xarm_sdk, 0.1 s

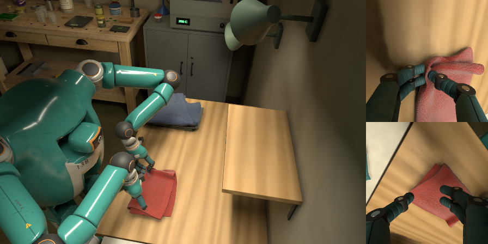R 359 -38 904, 10 12 -99, -80 60 0, 46, tips 0 -32 145, 12 31 147, -12 31 147. L 290 147 832, 32 5 -95, 94 13 32, 1, tips 0 9 143, 12 -9 145, -12 -9 144. Base. Camera 682 -506 1783, -25 71 -66, 93 35 3
right.set_servo_cartesian([358.7, -37.6, 903.6, -179.8, 9.1, -126.8])
right.set_gripper_position(308)
right.move_thumb(0.0, -32.0, 145.5)
right.move_index(11.5, 30.8, 146.5)
right.move_middle(-11.5, 30.8, 146.8)
left.set_servo_cartesian([290.2, 146.9, 832.4, 161.1, -0.5, 97.9])
left.set_gripper_position(9)
left.move_thumb(0.0, 9.3, 143.2)
left.move_index(11.5, -9.5, 144.8)
left.move_middle(-11.5, -8.9, 144.4)
base.move(0.0, 0.0, 0.0)

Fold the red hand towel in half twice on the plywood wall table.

right.set_servo_cartesian([365.6, -37.4, 902.6, -181.8, 8.8, -133.1])
right.set_gripper_position(309)
right.move_thumb(0.0, -32.2, 145.5)
right.move_index(11.5, 30.9, 146.5)
right.move_middle(-11.5, 31.0, 146.8)
left.set_servo_cartesian([290.2, 147.0, 832.2, 161.1, -0.5, 97.9])
left.set_gripper_position(0)
left.move_thumb(0.0, -13.9, 129.6)
left.move_index(11.5, 8.8, 135.7)
left.move_middle(-11.5, 9.6, 135.5)
base.move(-0.2, 0.0, 0.0)
